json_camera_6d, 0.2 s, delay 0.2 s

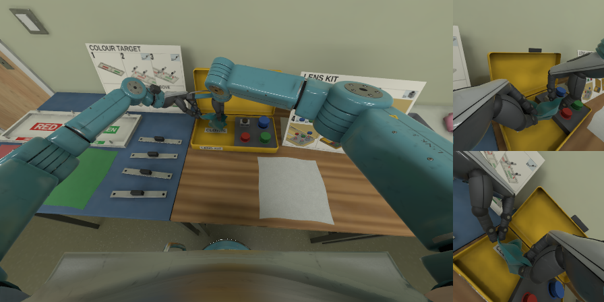R -28 -137 592, 1 64 77, 0 -77 64, 0, tips 15 35 124, 21 49 125, 4 52 125. L -112 -146 594, 70 61 38, -32 74 -59, 0, tips 13 -37 125, 21 -48 125, 4 -49 124. Base. Head 0 55. Camera 556, 0 -57 -82
{"right": {"position": [-0.028, -0.137, 0.592], "rotation": [-1.000, 0.007, 0.002, -0.004, -0.767, 0.641], "gripper": 0.000, "thumb": [0.015, 0.035, 0.124], "index": [0.021, 0.049, 0.125], "middle": [0.004, 0.052, 0.125]}, "left": {"position": [-0.112, -0.146, 0.594], "rotation": [0.640, -0.286, -0.714, -0.325, 0.741, -0.588], "gripper": 0.000, "thumb": [0.013, -0.037, 0.125], "index": [0.021, -0.048, 0.125], "middle": [0.004, -0.049, 0.124]}, "base": [0.000, 0.000, 0.000], "head": [-0.001, 0.960]}

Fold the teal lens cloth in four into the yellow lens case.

{"right": {"position": [-0.028, -0.131, 0.592], "rotation": [-1.000, 0.005, -0.003, -0.005, -0.755, 0.656], "gripper": 0.000, "thumb": [0.015, 0.042, 0.122], "index": [0.021, 0.044, 0.123], "middle": [0.005, 0.051, 0.124]}, "left": {"position": [-0.112, -0.139, 0.594], "rotation": [0.643, -0.280, -0.713, -0.341, 0.729, -0.593], "gripper": 0.000, "thumb": [0.016, -0.044, 0.123], "index": [0.020, -0.044, 0.123], "middle": [0.005, -0.049, 0.124]}, "base": [0.000, 0.000, 0.000], "head": [0.000, 0.960]}
